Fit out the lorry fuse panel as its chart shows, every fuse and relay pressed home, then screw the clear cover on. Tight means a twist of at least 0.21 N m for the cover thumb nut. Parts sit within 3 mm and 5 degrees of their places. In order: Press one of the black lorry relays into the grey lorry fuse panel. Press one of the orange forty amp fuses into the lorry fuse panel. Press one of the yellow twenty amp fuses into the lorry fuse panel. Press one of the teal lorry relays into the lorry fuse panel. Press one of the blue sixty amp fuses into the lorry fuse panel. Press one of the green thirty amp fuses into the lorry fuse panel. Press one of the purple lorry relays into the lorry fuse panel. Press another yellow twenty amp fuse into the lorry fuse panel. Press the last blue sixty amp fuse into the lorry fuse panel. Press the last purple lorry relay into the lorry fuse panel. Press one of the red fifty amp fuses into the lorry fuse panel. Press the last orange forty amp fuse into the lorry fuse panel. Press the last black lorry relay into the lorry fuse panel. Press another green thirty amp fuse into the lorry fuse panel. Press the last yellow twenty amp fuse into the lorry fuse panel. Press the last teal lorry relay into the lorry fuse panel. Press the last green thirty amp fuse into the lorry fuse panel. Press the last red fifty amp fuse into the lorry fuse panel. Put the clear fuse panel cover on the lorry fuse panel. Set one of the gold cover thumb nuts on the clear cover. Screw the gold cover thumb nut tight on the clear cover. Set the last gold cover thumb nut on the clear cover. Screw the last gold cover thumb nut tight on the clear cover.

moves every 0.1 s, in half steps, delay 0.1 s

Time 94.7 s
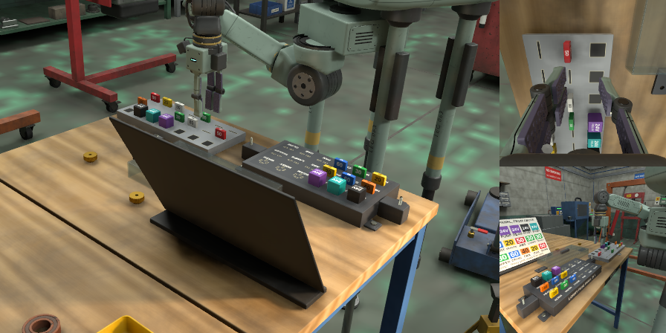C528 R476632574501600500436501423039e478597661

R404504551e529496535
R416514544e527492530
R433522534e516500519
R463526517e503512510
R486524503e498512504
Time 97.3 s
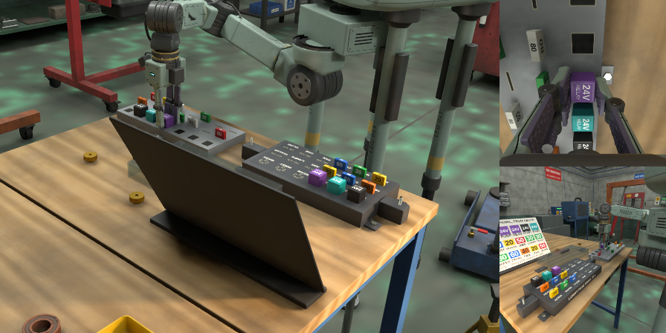C528 R456645584500600500436500423027e482603669

R506458495e503472492
R515434487e503460484
R533430471e500454474
R556444453e495456466
R571466441e490460459
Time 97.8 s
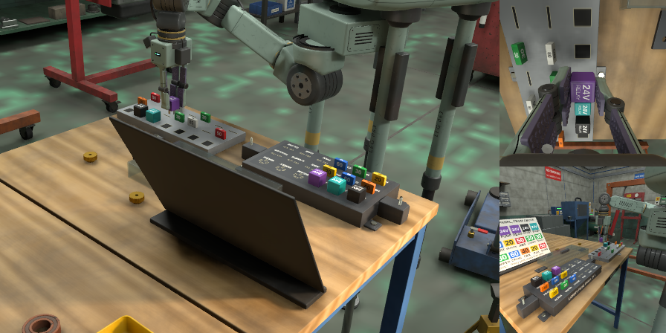C528 R463630578500600500436500423027e482593663

R578486435e486464455
R582498430e485466451
R582502430e472484440
R582500430e463496431
R580500432e459504421
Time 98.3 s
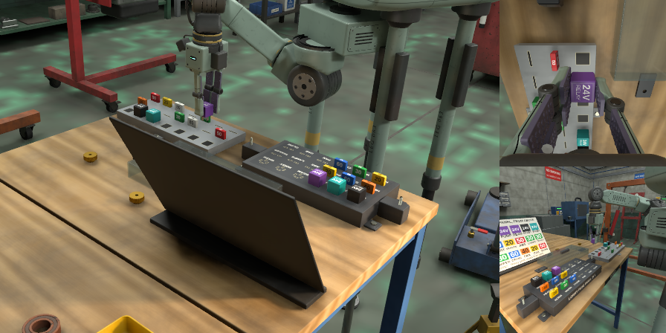C528 R485628560499600501436500423027e476586648

R582502432e460508411
R580502432498498498500e461514403
R580500432e473502400
R580500430e480502391
R580500432e490500390
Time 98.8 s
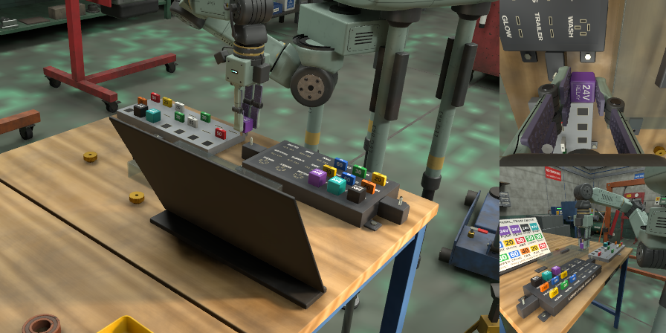C528 R508628542500600500437500423027e468587620

R580500432e495506384
R580502432e506502387
R578508433e510512387
R567520444e511516407
R548538459
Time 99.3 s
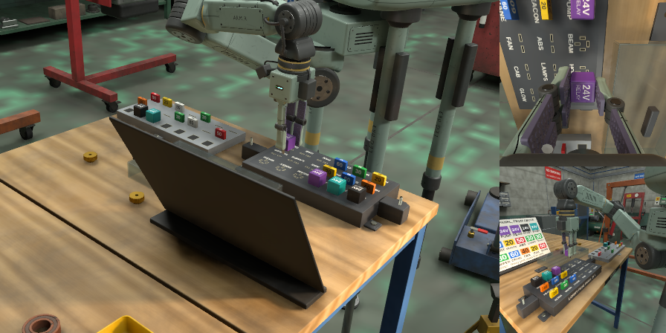C528 R529631524500600501437500423027e470588590

R528542475
R511534491
R502520498
R498508502
hold
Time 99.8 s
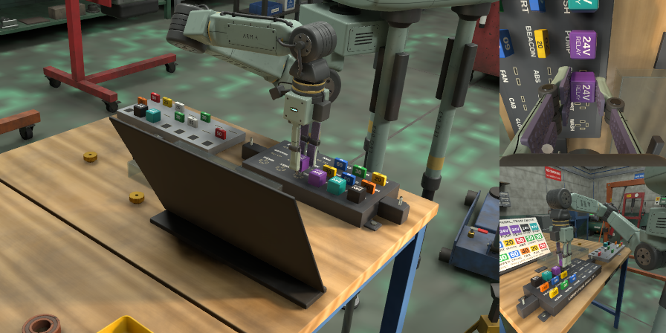C528 R533638521500600500437500423027e470591585

hold
hold
R500504500
R500510498
R500518498
R500526500
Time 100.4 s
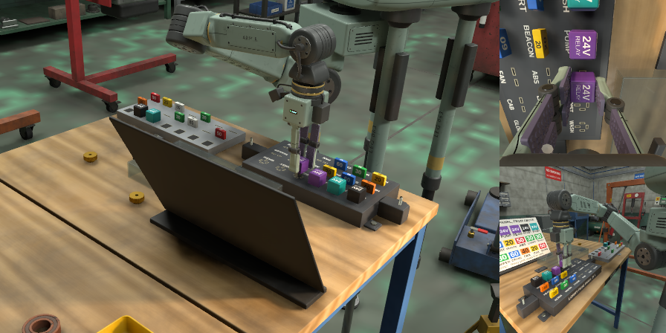C528 R533640521500600500437500423027e470592585

R500534500e494510503
R500544500e494512503
R498542500
hold
hold
R500514498
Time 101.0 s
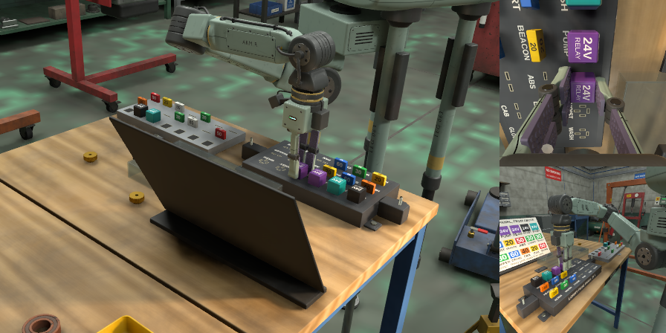C528 R533643521500600499437499423027e470592586

R500500498
R500496500
hold
hold
R500496500500500500512
hold
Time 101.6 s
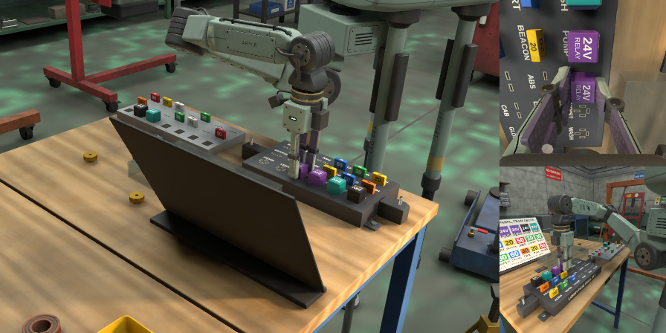C528 R533643521500600500437500423027e469593586

hold
hold
R500500500
hold
R500494500
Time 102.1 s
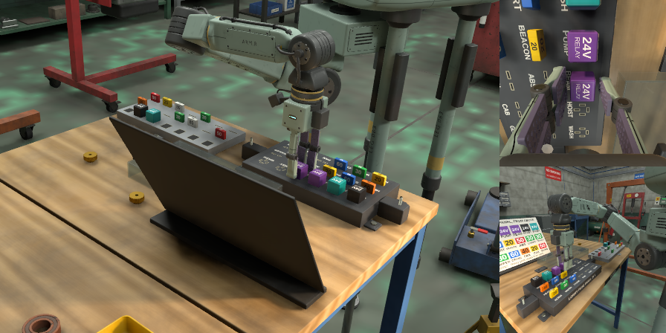C528 R533642521500600500437500423039e470592586

R500482500
R491468511
R477456528
R458460548500500500482e486494562
R446476565e477508582
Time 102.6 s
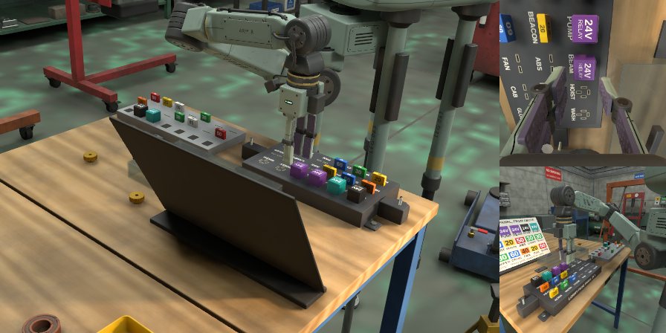C528 R529634525500600499437500423039e469591589

R439492574502500500500e476524589
R435498576e477534597
R435500576e485530600
R435500578e503510614
R435502578e513506619
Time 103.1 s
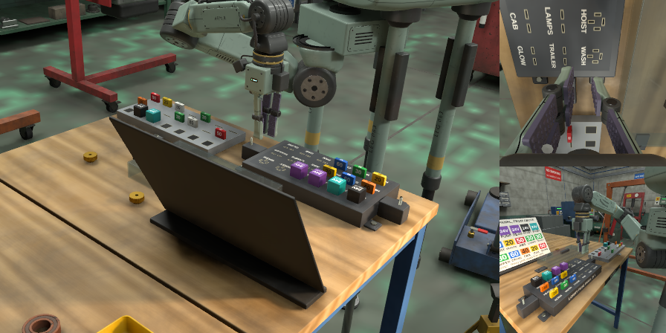C528 R510632547501600499437500423021e464597621

R437502576e523502618
R437504574e535494617
R439508574e540500609
R446516565e539508593
R460528548e537504569
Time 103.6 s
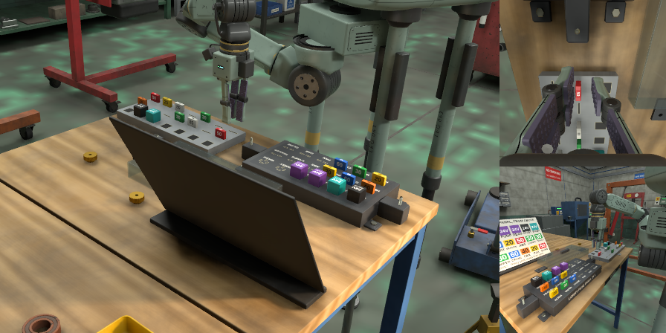C528 R493634567501600499437500423021e472599652

R475530528e524504544
R487526513
R498516502
R502508500
hold
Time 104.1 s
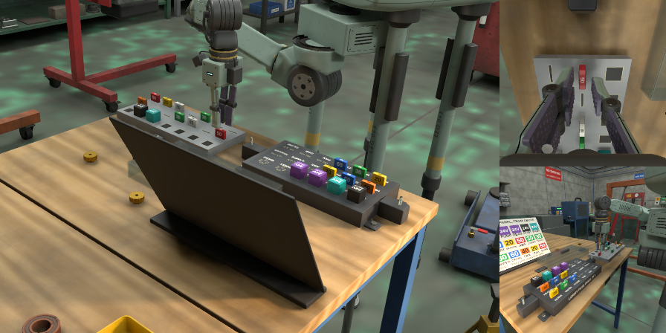C528 R490639571500600500437500423021e475600658

hold
hold
R500518500
R498534500
R498532500
R500520500
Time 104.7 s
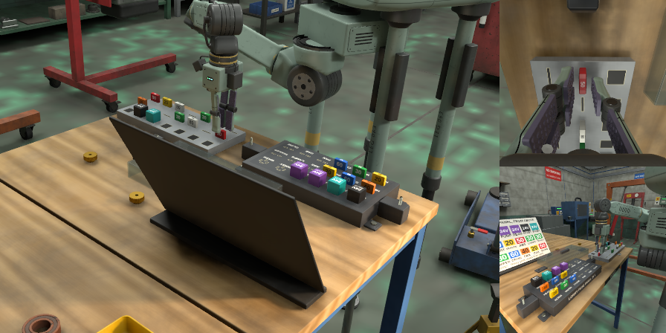C528 R490644571500600500437500423021e474603658

R502510500
hold
hold
R500500500500500500479
hold
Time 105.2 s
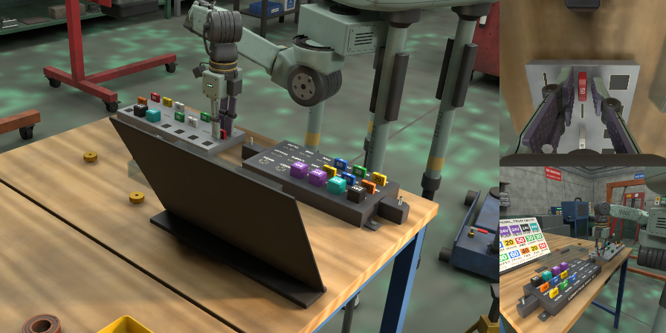C528 R490646571500600500437500423021e474604658

hold
hold
hold
hold
hold
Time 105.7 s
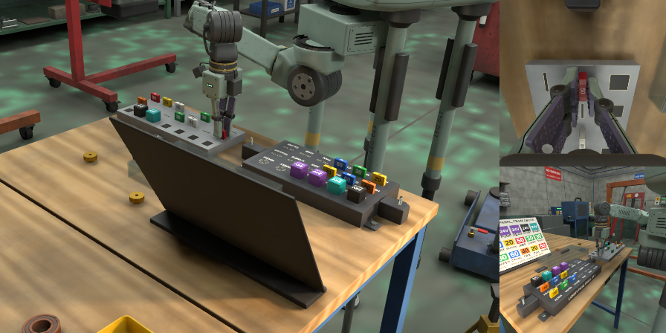C528 R490646571500600500437500423008e474604658

hold
R500496500
R500486500
R502470500e506478497
R509444493e505462487
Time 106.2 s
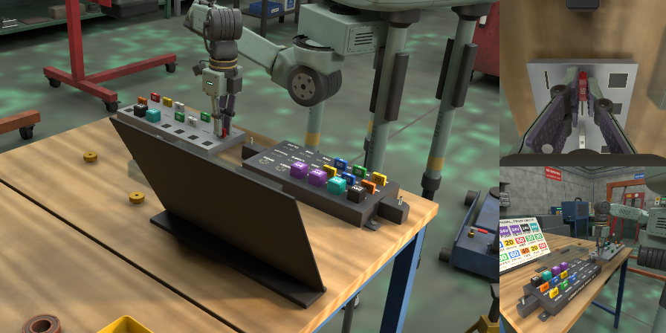C528 R490643571500600500437500423008e475602658

R522428482e501452472
R545434462e497440448
R565454444e496434432
R578476433e482454409
R580494432e468484396
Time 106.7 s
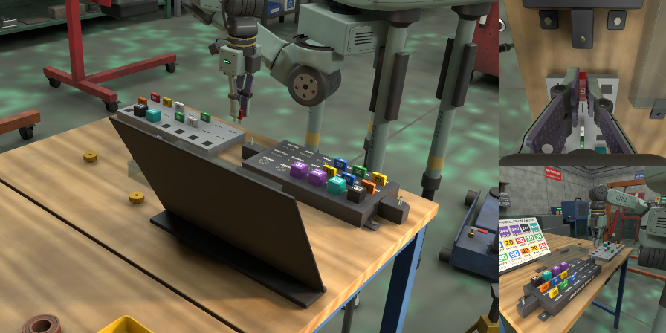C528 R504628560499600501437500423008e473587642

R580500432e465498385
R582500430e470502374
R582502432e484500373
R580502432e494504372
R582506432e502512365
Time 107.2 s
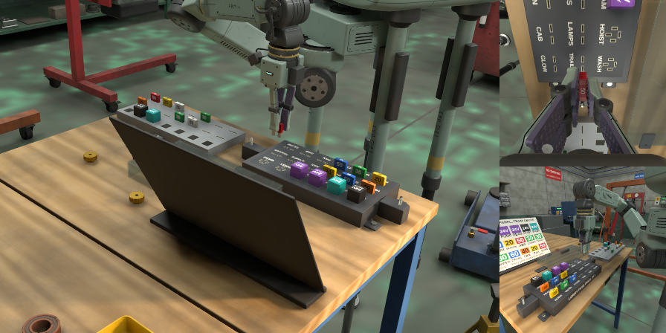C528 R526629542500600501437500423008e468586608

R576512435e511512376
R559528448e514508410
R541540466e504522439
R519538484e495536462
R505528493e490536479
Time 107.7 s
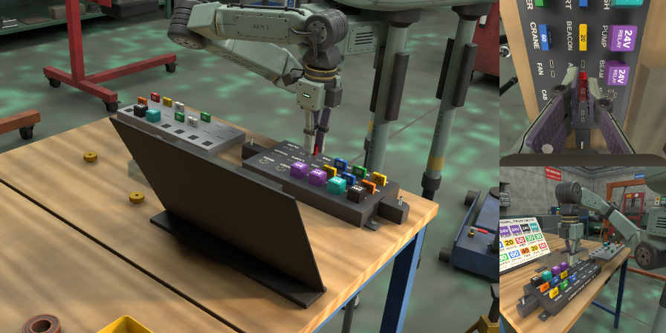C528 R540636530500600500437500423008e470591585

R500514500e493520493
hold
hold
hold
R498506500
R498512500
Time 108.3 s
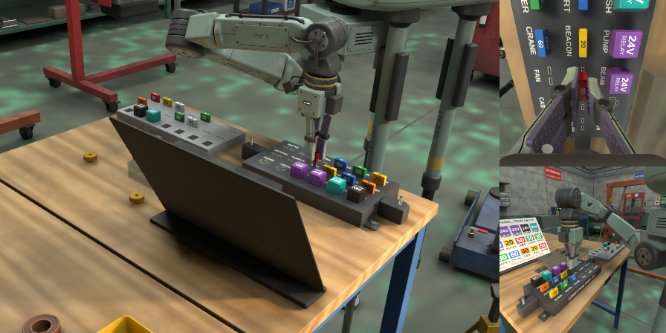C528 R540638530500600500437500423008e469594584

R500520500
R500528500
R500534498
R500538500
R500532500
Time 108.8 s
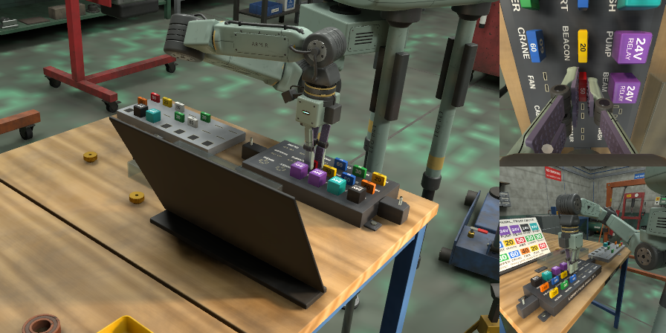C528 R540643530500600500436500423008e468596584

hold
hold
R498514500
R498500500
R498496500
hold
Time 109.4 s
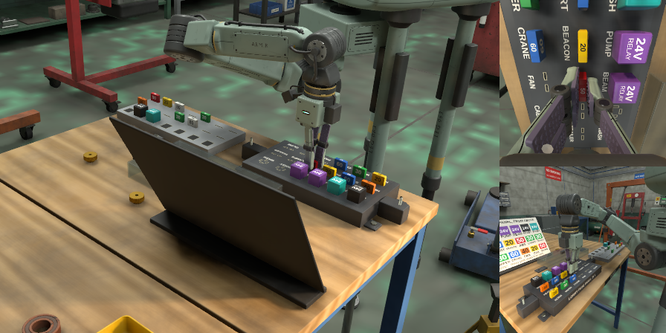C528 R540643530500600500437500423008e468597584

hold
R500496500500500500513
hold
hold
hold
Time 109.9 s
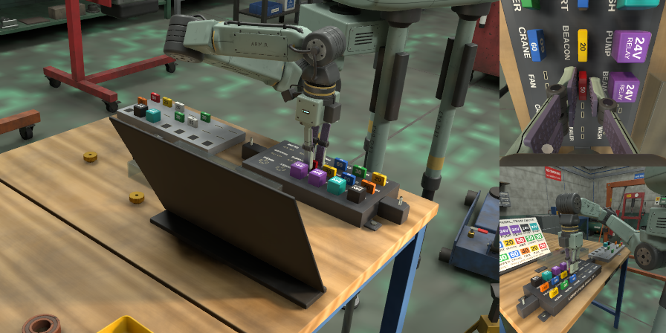C528 R540642530501600500436500423021e468596584

hold
hold
R500492500
R500478500e504484504
R487464511
R465454529
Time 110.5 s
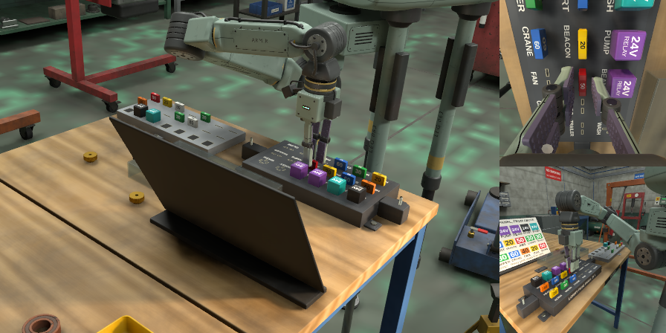C528 R539638531500600500437500423021e469594585

R440460550
R425478563e473520597
R416492570e481510624
R414500572500500502500e490510631
R414500572e505502638
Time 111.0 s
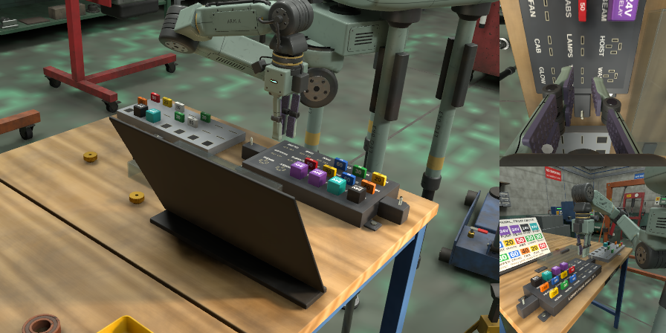C528 R519632547500600499436500423021e463598613

R416502570e521492641
R414500572e533492640
R416500572e538502625
R418500570e547500612
R416502570e554496605
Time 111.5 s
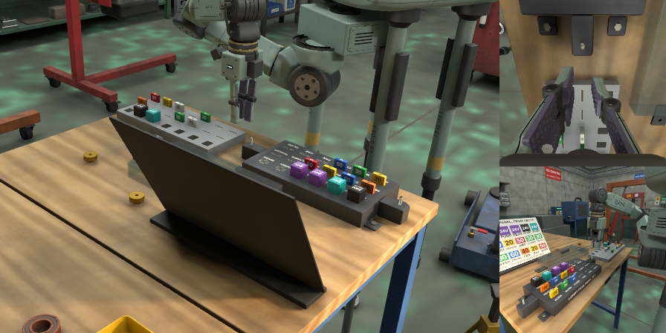C528 R496632566501600499437500423021e471598649

R418500570e557496591
R416500572e562492583
R416500570e552500567
R414500570e551496556
R416502570e546496546
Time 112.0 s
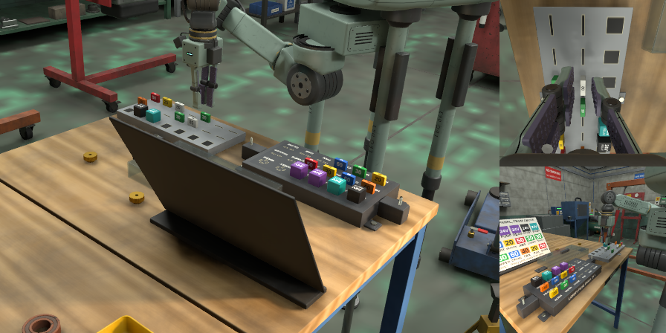C528 R473632585501600499437500423021e486598671

R414500570e548486538
R416500568e535492527
R416500570e520508520
R416502570e517502514
R416506570e519488508
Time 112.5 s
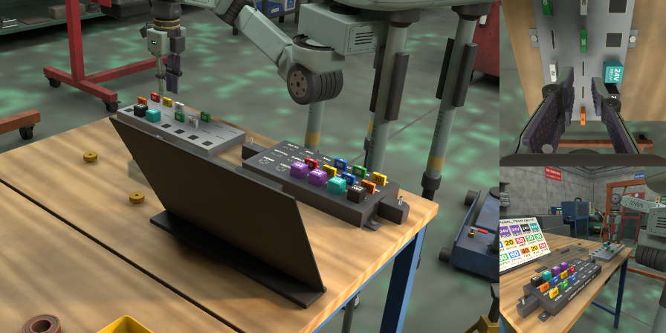C528 R450632604501600499437500423021e495598679

R425514561e509498505
R440526548e499516506
R459532530
R483530510
R496520498
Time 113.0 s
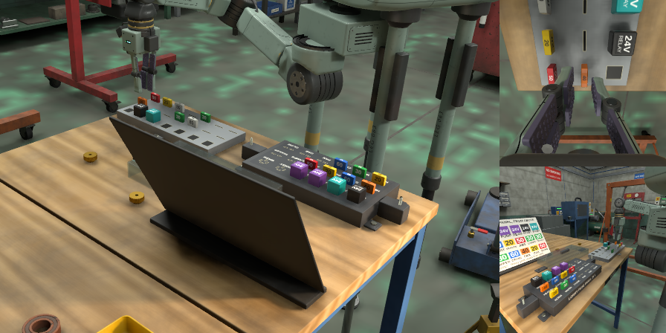C528 R437639615501600499437500423021e495601681

R500508498
R500502498
hold
hold
R500516500
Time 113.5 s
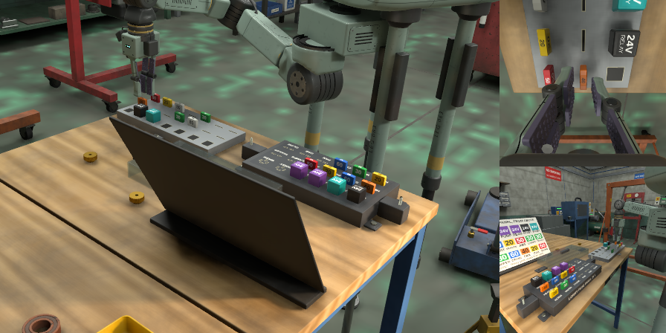C528 R437640615500600500436500423021e495601681

R500532500
R500532498
R500522498e500504502
R500510500
hold
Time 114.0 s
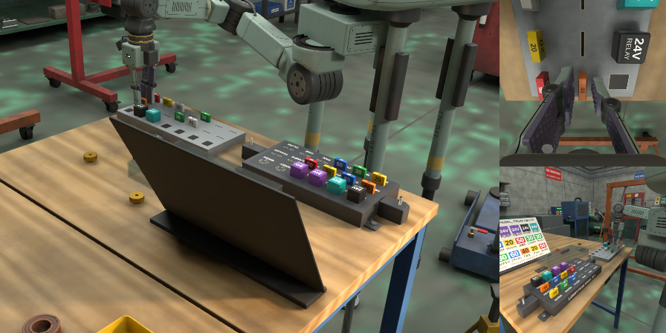C528 R437646615500600500436500423021e495604682

hold
R500500500500500500479
hold
hold
hold
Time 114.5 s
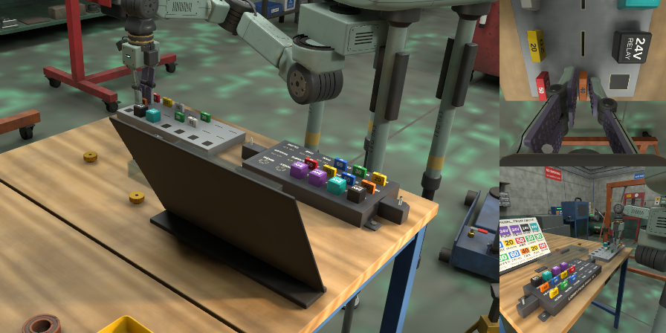C528 R437646615500600500436500423009e495604682

hold
hold
hold
hold
R500498500
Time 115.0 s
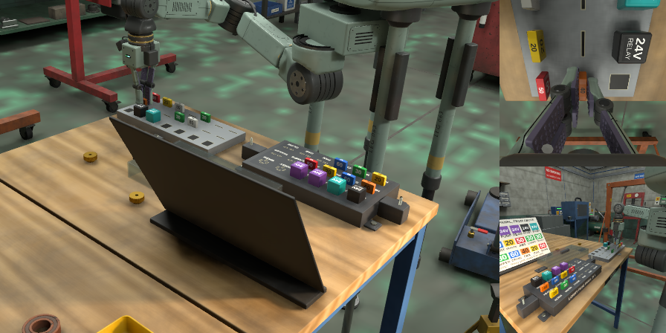C528 R437646615500600500436500423008e495604682

R500486500
R502470498
R509444493
R523428484e505458486
R547434466e509456487
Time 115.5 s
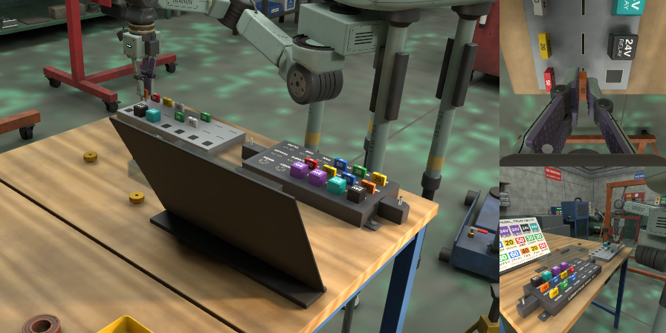C528 R439635613500600500436499423008e496598680

R570454451e511464491
R581478444e509474493
R587492440e505478493
R587500438e501478490
R587502438e485496485
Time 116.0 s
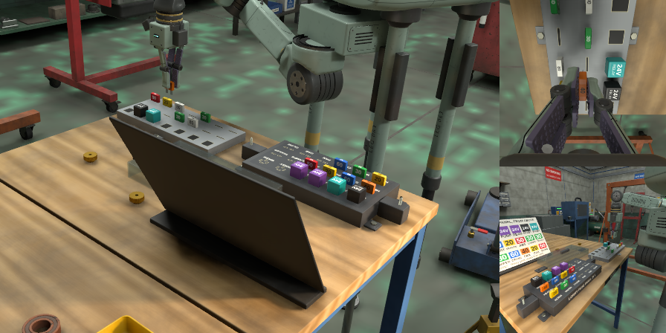C528 R460628599499600500436500423008e498590678

R589502438e472508480
R589502438e476494474
R589500438e483474469
R589500438e470480461
R589502438e453494450
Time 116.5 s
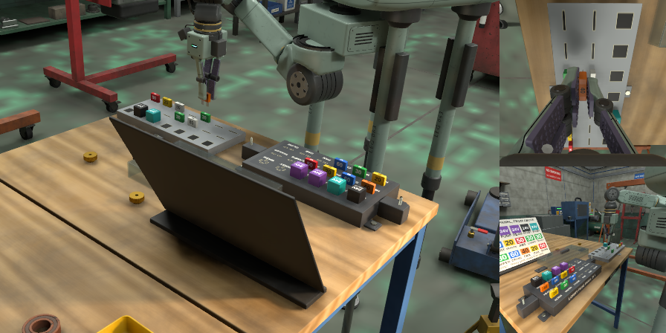C528 R485628582499600500437500423008e492587670

R585502438e442504439
R587500438e439504425
R589500438e442496413
R588502436e440496399
R589502438e439504381
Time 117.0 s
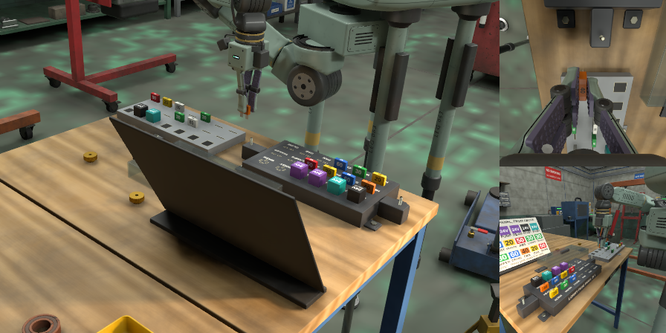C528 R506628567499600500436500423008e480586654

R589500438e443512367
R587500438e459508361
R588500436e475500358
R588502436e488502352
R587506438e501504357
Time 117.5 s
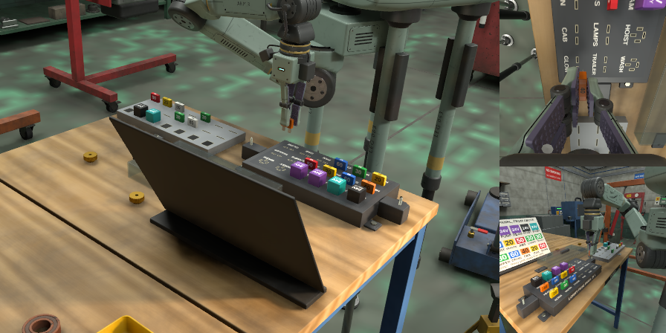C528 R532629549499600500437500423008e468586610

R579512442e510512369
R566528454e513512398
R543540470e506522431
R521538486e496534456
R506528495e490534477
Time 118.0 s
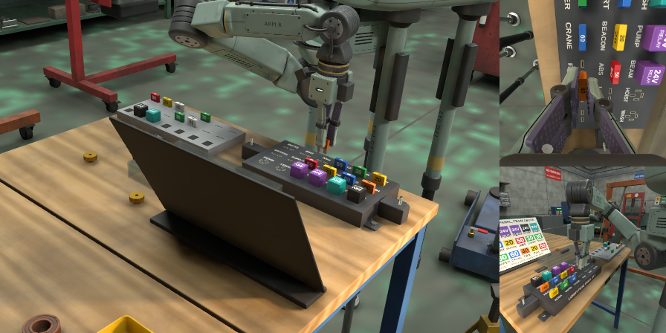C528 R547636539500600500436500423008e471590585

R500514498
R500504500
hold
hold
R498504500
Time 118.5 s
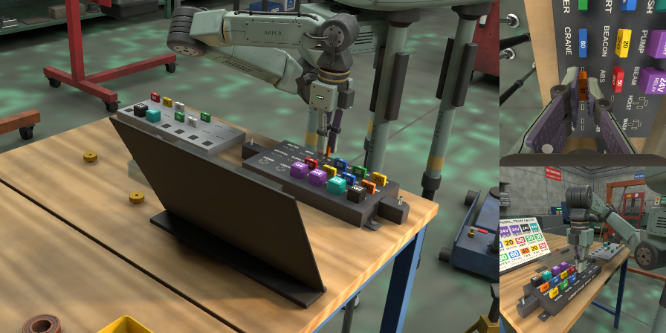C528 R547638539500600500436500423008e470592584

R500510500
R500520500
R500528500
R500536498
R500540500
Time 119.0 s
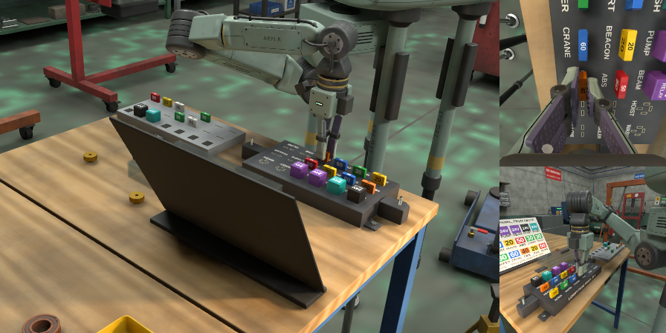C528 R547642539500600500436500423008e469594583

R498534500
hold
hold
R498516500
R498500500
R498496500
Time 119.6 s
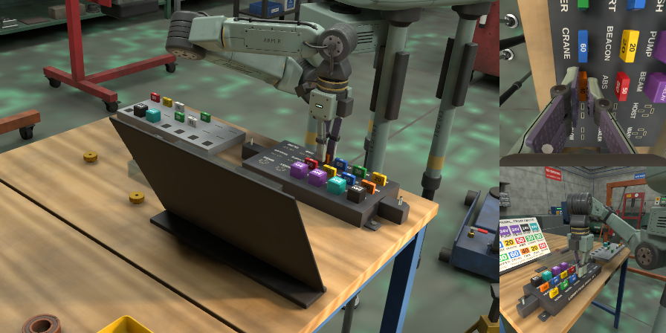C528 R547642539500600500436500423008e469595583

hold
hold
R500496500500500500513
hold
hold
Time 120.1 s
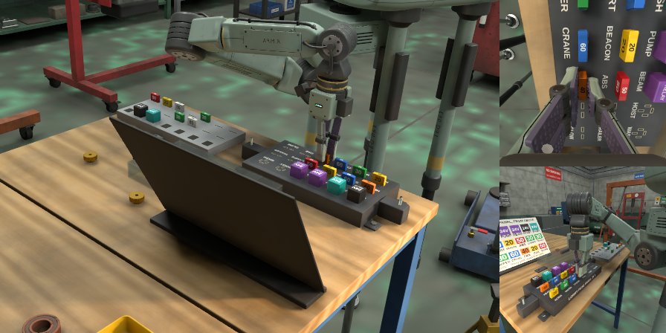C528 R547642539500600500436500423016e469595583

hold
hold
hold
R500492500
R500478500
R485464507
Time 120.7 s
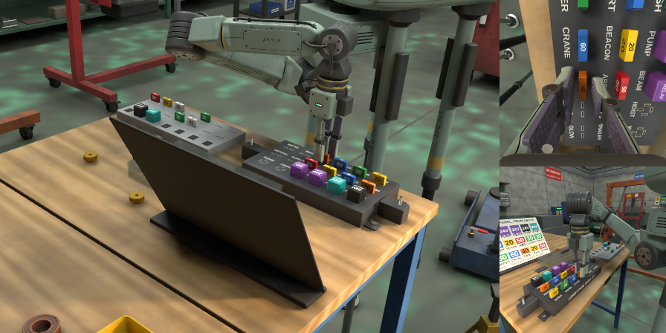C528 R547641539500600500436500423021e470594583

R456454524e485500552
R429462539e471518579
R412478550e467534597
R406494553500500500518e477520625
R403500555e496496651
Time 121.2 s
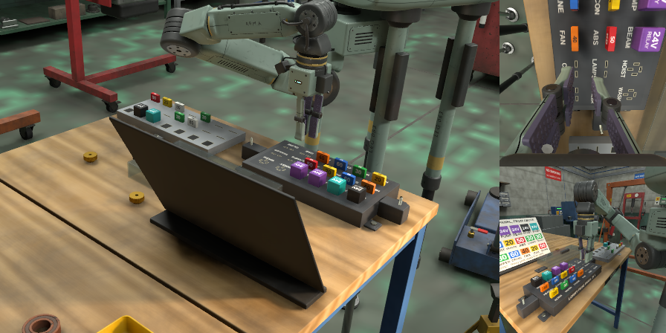C528 R531632548501600499437500423021e463598606

R405500555e509494646
R403500555502500502500e521496641
R403502555e532496634
R403502555e541496623
R402500553e544500606
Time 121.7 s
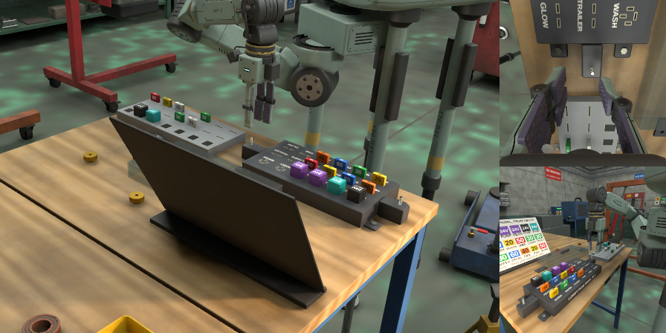C528 R505632562501600500436500423039e469598644

R404500553e546498590
R403500555e552490582
R402500553e546492566
R401500555e543494556
R403500555e538494543
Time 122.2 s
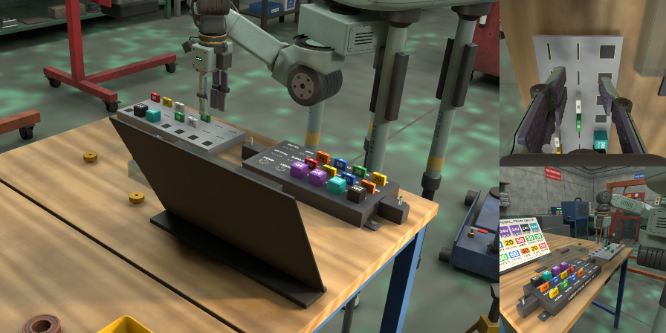C528 R478632577501600500437500423039e481597665

R402500553e523506530
R402500553e520498522
R402502553e522488518
R402504553e511496509
R412510546e498512504
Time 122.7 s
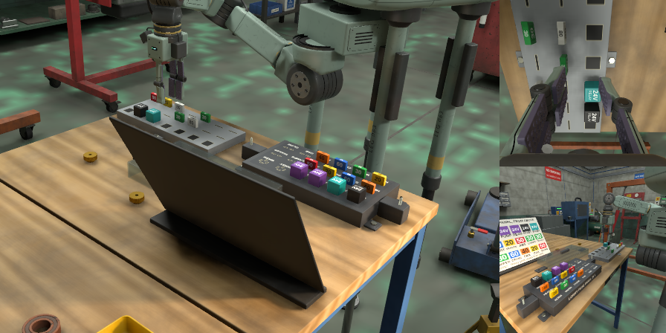C528 R452632592501600500436500423039e487597671

R427520537e494518503
R450526525
R477526508
R494520499
R500510498
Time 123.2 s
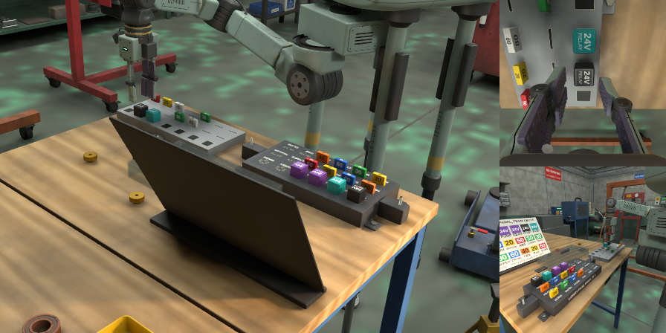C528 R438638599501600500436500423039e486601672

hold
hold
R500522498
R502542498
R502538498
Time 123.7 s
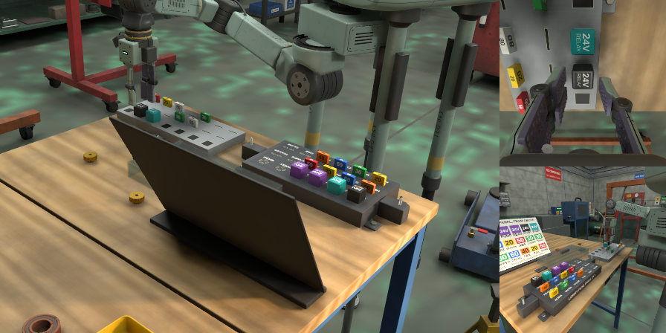C528 R438642599500600500436500423039e485604673

R500522500
R500512500
hold
hold
R500498500500500500461
